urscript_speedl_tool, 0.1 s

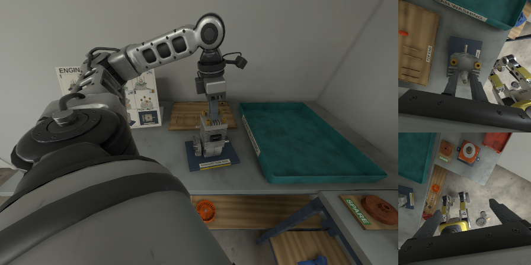R 370 22 -65, 0 100 0, 60 0 -80, 110. L 45 237 358, 10 99 1, 12 0 -99, 28. Base. Head 53 42. Camera 442, 0 67 74, 100 0 0

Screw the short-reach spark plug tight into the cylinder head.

speedl(in_tool([0.000, 0.000, 0.000, 0.00, 0.00, 0.00]), a=5) # right
rq_move(0) # right
speedl(in_tool([0.003, 0.003, 0.003, 0.08, -0.28, -1.87]), a=5) # left
rq_move(191) # left
set_base([0.000, 0.000, 0.00])
set_head([0.00, 0.00])
